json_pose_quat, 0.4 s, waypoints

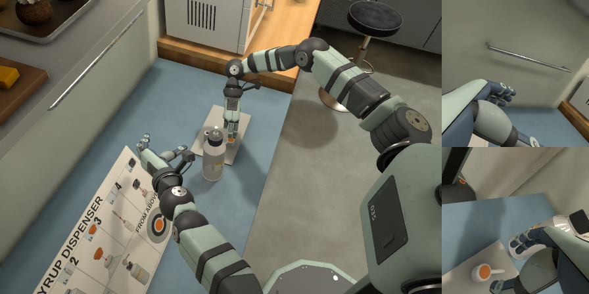R 459 -436 100, 0 -1 -100, -4 100 -1, 55, tips 12 5 104, 20 73 105, 5 73 105, -8 34 55. L 618 -156 329, -15 -93 -34, -99 16 0, 81, tips 13 9 104, 18 -88 104, 3 -88 106, -11 -88 102. Base. Camera 462 347 989, 2 -62 -79, -99 -12 7
{"right": {"position": [0.459, -0.436, 0.100], "rotation": [0.002, 0.022, -1.000, 0.004], "gripper": 0.055, "thumb": [0.012, 0.005, 0.104], "index": [0.020, 0.073, 0.105], "middle": [0.005, 0.073, 0.105], "ring": [-0.008, 0.034, 0.055]}, "left": {"position": [0.618, -0.156, 0.329], "rotation": [0.439, 0.532, -0.621, 0.373], "gripper": 0.081, "thumb": [0.013, 0.009, 0.104], "index": [0.018, -0.088, 0.104], "middle": [0.003, -0.088, 0.106], "ring": [-0.011, -0.088, 0.102]}, "base": [0.000, 0.000, 0.000]}

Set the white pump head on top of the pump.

{"right": {"position": [0.458, -0.439, 0.058], "rotation": [0.002, 0.182, -0.983, -0.003], "gripper": 0.054, "middle": [0.005, 0.072, 0.105]}, "left": {"position": [0.617, -0.155, 0.330], "index": [0.018, -0.089, 0.104], "middle": [0.003, -0.088, 0.105]}}
